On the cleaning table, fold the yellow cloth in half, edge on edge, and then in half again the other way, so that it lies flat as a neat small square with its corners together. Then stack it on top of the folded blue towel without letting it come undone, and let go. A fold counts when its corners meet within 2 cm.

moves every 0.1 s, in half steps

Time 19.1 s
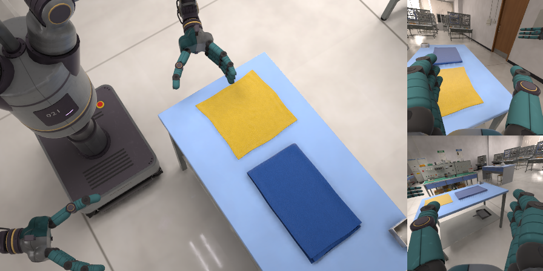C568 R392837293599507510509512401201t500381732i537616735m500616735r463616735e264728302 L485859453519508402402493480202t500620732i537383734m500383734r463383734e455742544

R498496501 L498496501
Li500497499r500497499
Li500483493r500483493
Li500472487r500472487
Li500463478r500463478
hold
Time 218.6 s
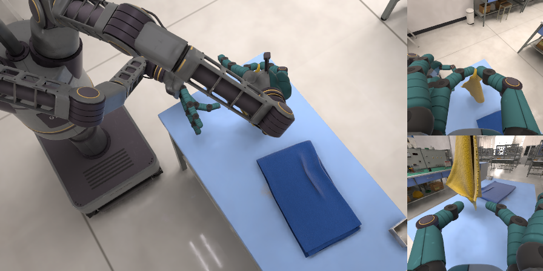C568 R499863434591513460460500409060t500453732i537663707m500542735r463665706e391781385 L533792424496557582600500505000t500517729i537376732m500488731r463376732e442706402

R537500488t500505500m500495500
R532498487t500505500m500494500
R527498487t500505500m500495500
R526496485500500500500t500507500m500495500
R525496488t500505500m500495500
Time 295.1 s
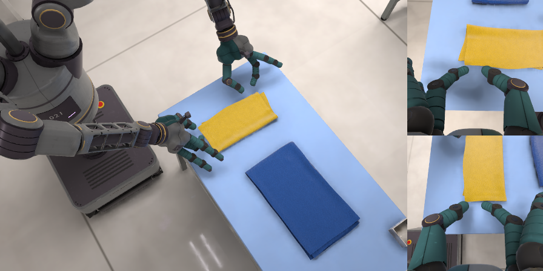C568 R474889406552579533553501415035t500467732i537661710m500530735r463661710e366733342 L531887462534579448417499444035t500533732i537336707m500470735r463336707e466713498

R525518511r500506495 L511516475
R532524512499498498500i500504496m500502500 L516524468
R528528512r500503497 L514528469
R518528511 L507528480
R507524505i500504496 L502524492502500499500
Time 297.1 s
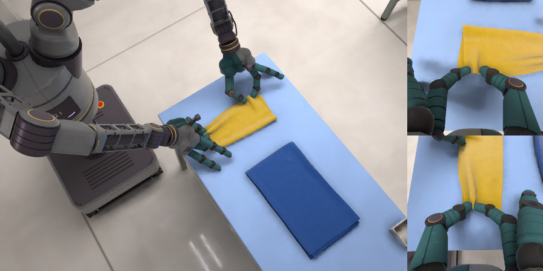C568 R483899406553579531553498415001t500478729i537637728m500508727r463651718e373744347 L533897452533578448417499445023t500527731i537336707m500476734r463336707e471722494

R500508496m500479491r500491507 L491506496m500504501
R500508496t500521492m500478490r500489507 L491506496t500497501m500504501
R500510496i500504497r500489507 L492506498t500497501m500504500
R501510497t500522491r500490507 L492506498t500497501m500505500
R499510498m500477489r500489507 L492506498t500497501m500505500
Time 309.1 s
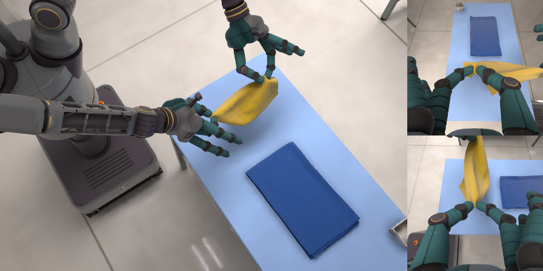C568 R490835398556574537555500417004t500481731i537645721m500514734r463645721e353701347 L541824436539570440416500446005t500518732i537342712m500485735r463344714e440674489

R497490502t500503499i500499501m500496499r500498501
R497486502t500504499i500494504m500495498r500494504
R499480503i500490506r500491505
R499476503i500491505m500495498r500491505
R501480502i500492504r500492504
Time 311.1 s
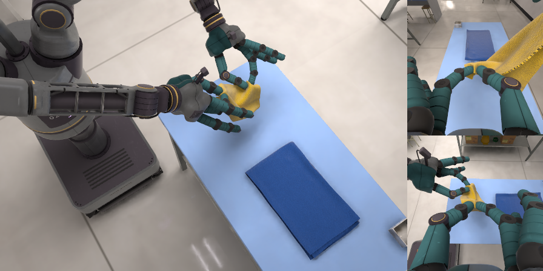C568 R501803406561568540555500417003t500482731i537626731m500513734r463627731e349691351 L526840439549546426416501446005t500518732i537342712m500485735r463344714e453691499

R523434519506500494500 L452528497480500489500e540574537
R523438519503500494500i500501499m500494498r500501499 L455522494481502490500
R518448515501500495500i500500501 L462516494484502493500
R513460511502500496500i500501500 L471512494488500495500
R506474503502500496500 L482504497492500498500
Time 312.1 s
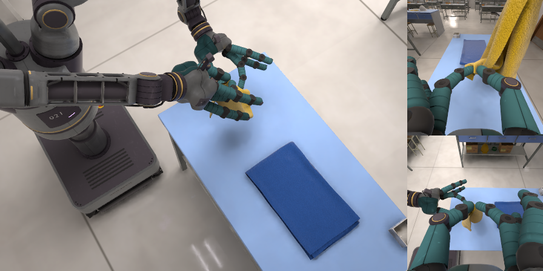C568 R507790411564564542555500417001t500483732i537627731m500512734r463627731e349689354 L517845437552531420416500446005t500518732i537342712m500485735r463344714e461708507

Rt500509496i500497501m500488495 Lt500501499i500498498m500499499
Rt500510496m500486494r500498501 Lt500505499i500495495m500494499
Lt500507500i500494495m500493500r500488490
Lt500506500m500493500
Rt500507497i500499501m500491496r500499501 Lm500497500r500490491
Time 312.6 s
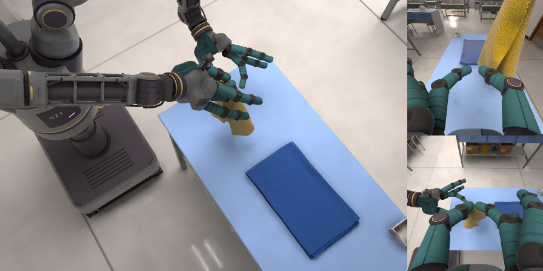C568 R507790410564564542555500417001t500483732i537625732m500512733r463625732e349689354 L517846437552531420416500446019t500525732i537336707m500478735r463337707e461708507

Rt500504498m500495498 Lt500501500r500497497
Ri500501499r500501499
Ri500502499r500502499 Lt500505500m500495500
Ri500503498r500503498 L497496502r500497497
Rr500503499 L497498502r500496496
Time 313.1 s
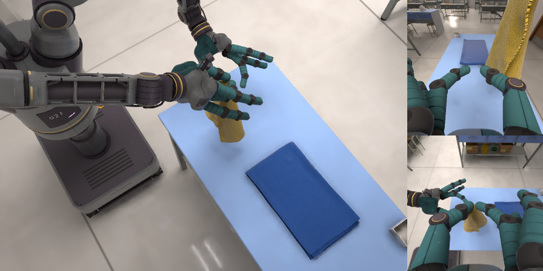C568 R507790410564564543555500417001t500482732i537627731m500512734r463626731e349689354 L517846437552531420416500446028t500529732i537336706m500473735r463339709e461708507

Ri500502499 L495498503t500507500m500493500
L494498506t500504500m500496500
L492500509t500508500m500492500
L490502510t500503500m500497500
L489502513t500508500m500493500
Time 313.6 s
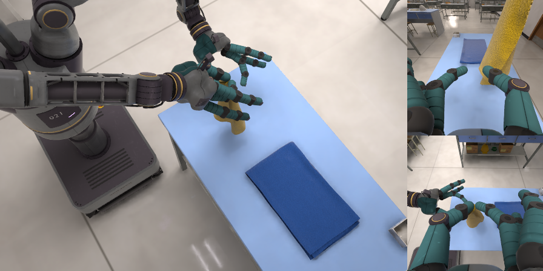C568 R507790411564564543555500417001t500482732i537628730m500512734r463628731e349689354 L515847439552531420416500446043t500537732i537336706m500466735r463339710e461709508

L485504518t500503500m500497500
L478508526499500498500t500508500m500492500
L470512533496500498500t500508500m500492500
L465518539495500496500
L462520542494500497500
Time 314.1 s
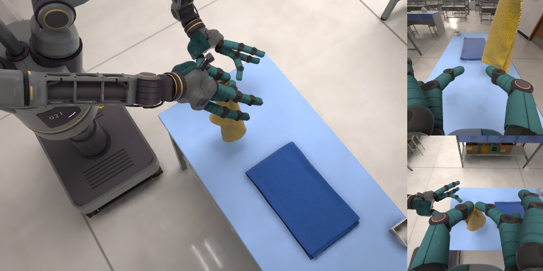C568 R507790411564564543555500417001t500482732i537628730m500512734r463628731e349689354 L509851447553528420416501445063t500547732i537336706m500456735r463339710e462714513

L462520542494502497500
L466518540494502497500
L470516533
L478510522497500499500
L489502509
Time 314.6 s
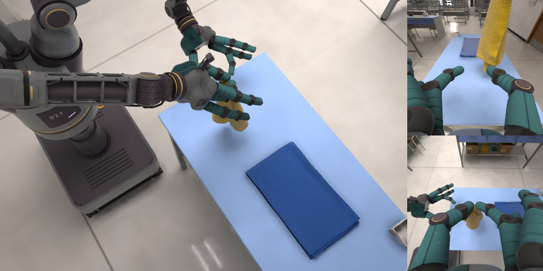C568 R507790411564564542555500417001t500482732i537628730m500512734r463628731e349689354 L502856456553524419416500446064t500547732i537336706m500455735r463339710e462723521

R497496499
hold
hold
hold
hold
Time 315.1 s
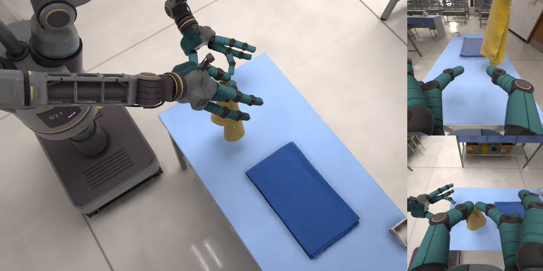C568 R507790410564564543555500417001t500482732i537628730m500512734r463628731e349689354 L502856456553524419416500446064t500547732i537336706m500455735r463339710e462723521

hold
hold
hold
hold
hold
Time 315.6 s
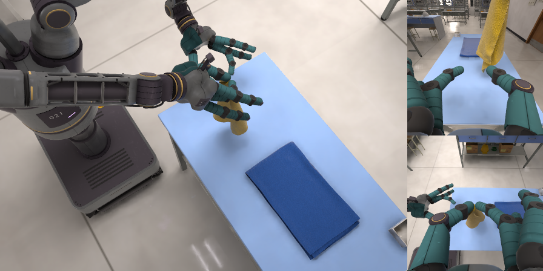C568 R507790410564564543555500417001t500482732i537628730m500512734r463628731e349689354 L502856456553524419416500446064t500547732i537336706m500455735r463339710e462723521

hold
hold
hold
hold
hold
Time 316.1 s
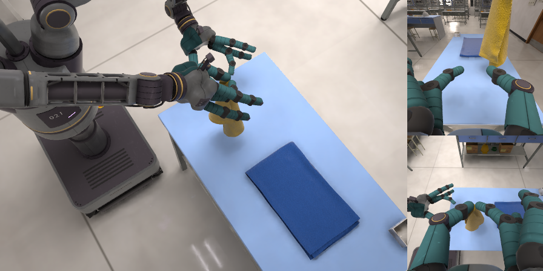C568 R507790410564564543555500417001t500482732i537628730m500512734r463628731e349689354 L502856456553524419416500446064t500547732i537336706m500455735r463339710e462723521

hold
hold
hold
hold
hold
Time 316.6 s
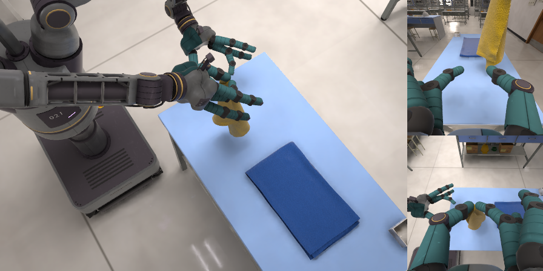C568 R507790410564564543555500417001t500482732i537628730m500512734r463628731e349689354 L502856456553524419416500446064t500547732i537336706m500455735r463339710e462723521

hold
hold
hold
hold
hold
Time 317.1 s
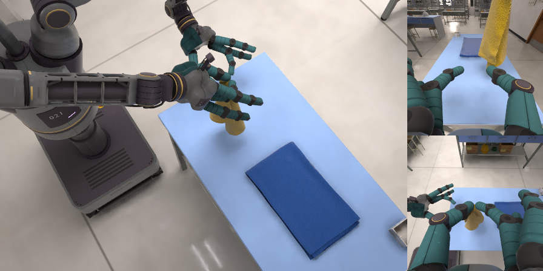C568 R507790410564564543555500417001t500482732i537628730m500512734r463628731e349689354 L502856456553524419416500446064t500547732i537336706m500455735r463339710e462723521

hold
hold
hold
hold
hold
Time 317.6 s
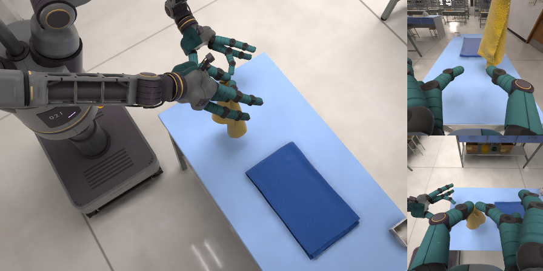C568 R507790410564564543555500417001t500482732i537628730m500512734r463628731e349689354 L502856456553524419416500446064t500547732i537336706m500455735r463339710e462723521

hold
hold
hold
hold
hold
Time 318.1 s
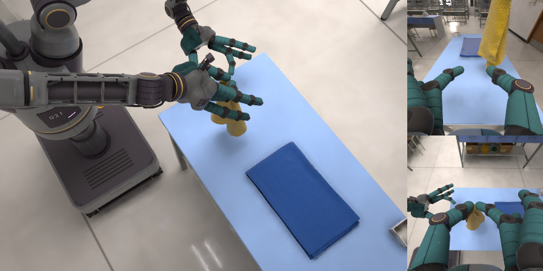C568 R507790410564564543555500417001t500482732i537628730m500512734r463628731e349689354 L502856456553524419416500446064t500547732i537336706m500455735r463339710e462723521

hold
hold
hold
hold
hold
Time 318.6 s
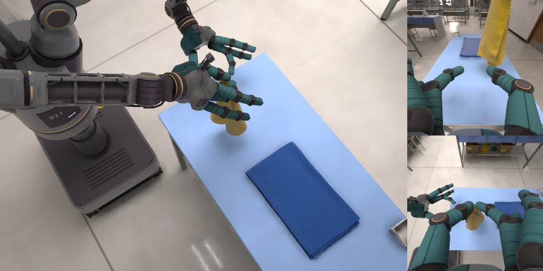C568 R507790410564564543555500417001t500482732i537628730m500512734r463628731e349689354 L502856456553524419416500446064t500547732i537336706m500455735r463339710e462723521

hold
hold
hold
hold
hold
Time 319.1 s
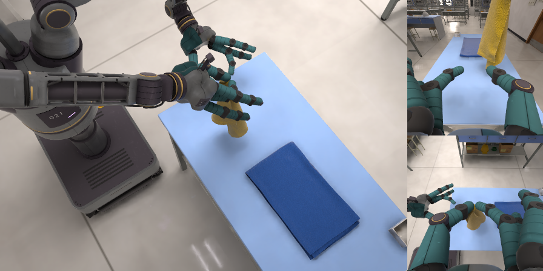C568 R507790410564564543555500417001t500482732i537628730m500512734r463628731e349689354 L502856456553524419416500446064t500547732i537336706m500455735r463339710e462723521

hold
hold
hold
hold
hold
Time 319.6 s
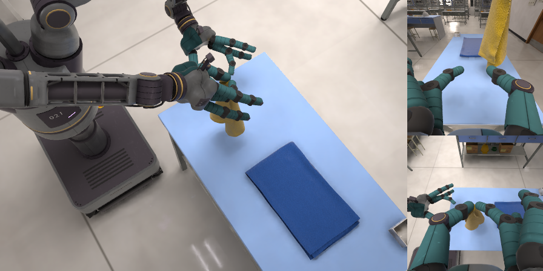C568 R507790410564564543555500417001t500482732i537628730m500512734r463628731e349689354 L502856456553524419416500446064t500547732i537336706m500455735r463339710e462723521

hold
hold
hold
hold
hold
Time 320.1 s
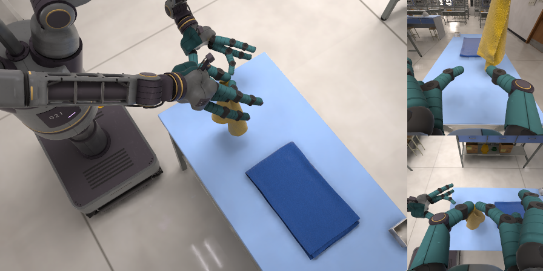C568 R507790410564564543555500417001t500482732i537628730m500512734r463628731e349689354 L502856456553524419416500446064t500547732i537336706m500455735r463339710e462723521

hold
hold
hold
hold
hold
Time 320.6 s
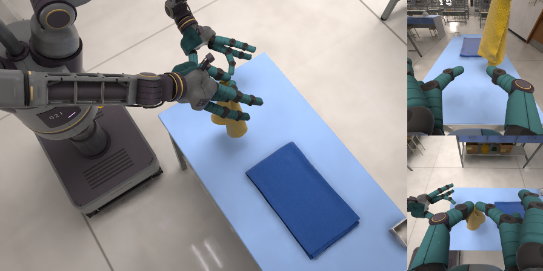C568 R507790410564564543555500417001t500482732i537628730m500512734r463628731e349689354 L502856456553524419416500446064t500547732i537336706m500455735r463339710e462723521

hold
hold
hold
hold
hold
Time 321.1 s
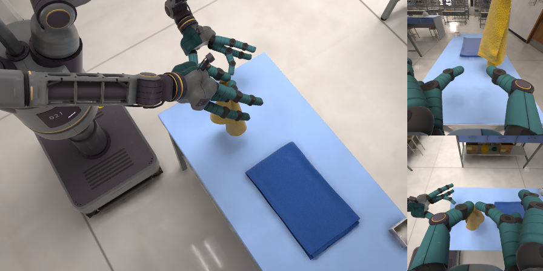C568 R507790410564564543555500417001t500482732i537628730m500512734r463628731e349689354 L502856456553524419416500446064t500547732i537336706m500455735r463339710e462723521

hold
hold
hold
hold
hold
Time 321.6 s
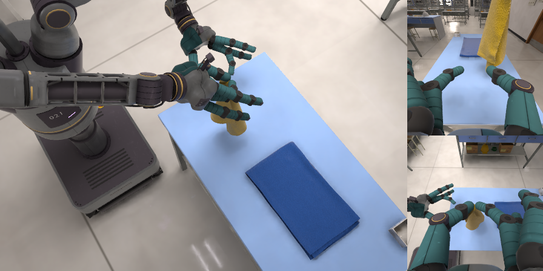C568 R507790410564564543555500417001t500482732i537628730m500512734r463628731e349689354 L502856456553524419416500446064t500547732i537336706m500455735r463339710e462723521

hold
hold
hold
hold
hold
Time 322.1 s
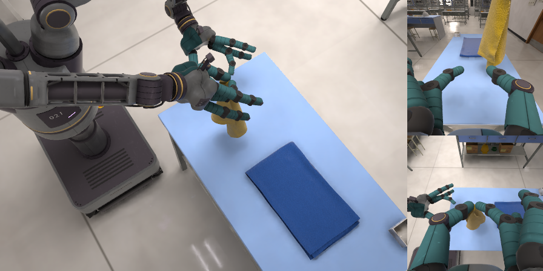C568 R507790410564564543555500417001t500482732i537628730m500512734r463628731e349689354 L502856456553524419416500446064t500547732i537336706m500455735r463339710e462723521

hold
hold
hold
R498494501500502500500 L497496499t500494500m500505500r500497497
R500494500500504500500 L499498498499498498500
R500494500500508500500t500505498m500494498 L498498497t500494500m500505500
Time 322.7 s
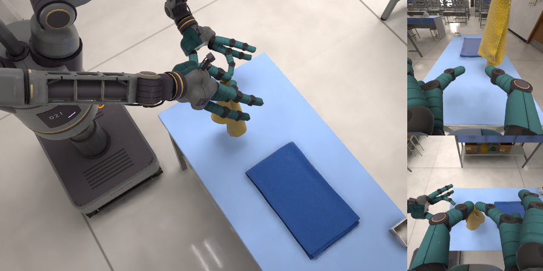C568 R507790410564564542554500416001t500482732i537628730m500512734r463628731e349688355 L502856456553524419416500445057t500544732i537336706m500458735r463340711e462724521

R502496499499510498500m500495498 L498498497499496498500t500494500m500505500
R504494502499512498500i500499500m500494498 L499498494499496498500t500499500m500501500
R506494503500514500500t500506498i500498501m500492497r500498501 L499500494499496498500t500493498i500503503m500510498r500497497
R508496502500516500500t500507497i500498501m500491496 L499500494497496499500t500498500i500499500m500502500r500495496
R510496501499516498500t500508497i500498501m500489496r500497501 L500500493497494499500t500494498i500502502m500507498r500496497
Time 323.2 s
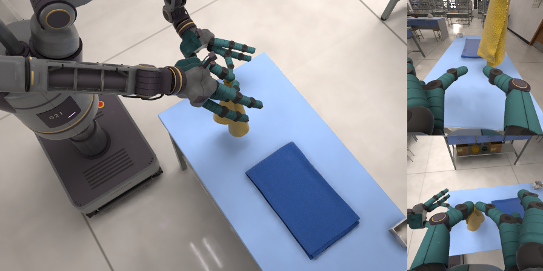C568 R510790410569564534544501410001t500483732i537627731m500512734r463627731e350684361 L502857454556522420418500443042t500537731i537337707m500466734r463341711e463726521

R509494500499518498500t500509497i500498501m500487495 L500500491499494498500t500501501i500499499m500498501r500495495
R511492499499520498500t500510496m500486494 L499500489499494498500r500498498
R510492501499522498500 L501500490497494499500t500502501i500496496r500498498
R511494503499522498500t500510496 L501502490497494499500r500495496
R513494502497522499500i500499500r500499500 L501502490499494498500
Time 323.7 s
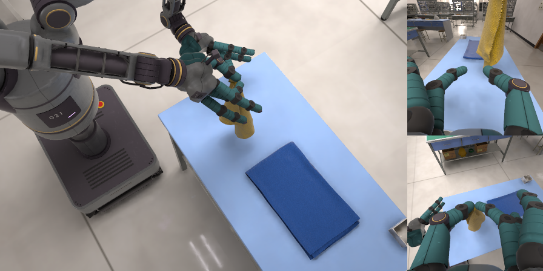C568 R514789409575562521526501403000t500483731i537625732m500512734r463625732e352678374 L504858451561520424422500438044t500538732i537339710m500465735r463337708e464730521

R512494500497522499500 L499502489499494498500r500498498
R511492503499520498500 L500500491499494498500
R510494501499518498500 L500498491499496498500
R509494500497518499500 L500498493497496499500
R509494500497516499500 L499500494497496499500
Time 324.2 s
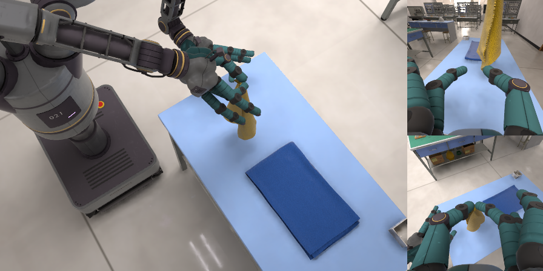C568 R518789409578562509511501401000t500483731i537624732m500512734r463624732e355674392 L505859449565519426425500434044t500538732i537339710m500465735r463336706e465733521

R506494503497514499500 L497500495499496498500
R503496501497512499500 L497500495
R501496502497510499500 L500498496500498500500
R500496500497508499500 L500496496500498500500
hold
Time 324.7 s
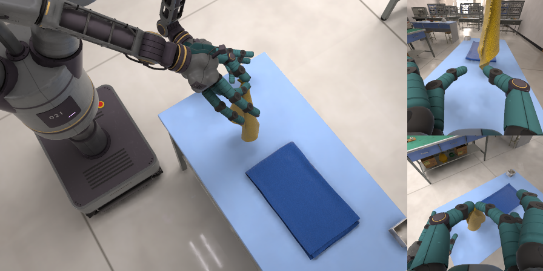C568 R520788409579562501501501400000t500483731i537624732m500512734r463624732e357672405 L505859448567518428426500432044t500538732i537339710m500465735r463336706e466735521

hold
Rt500508497m500488495
R497496502t500505498i500499501m500493497r500500501
Rt500504499i500501500m500494498r500501500
Ri500502499m500494498r500502499
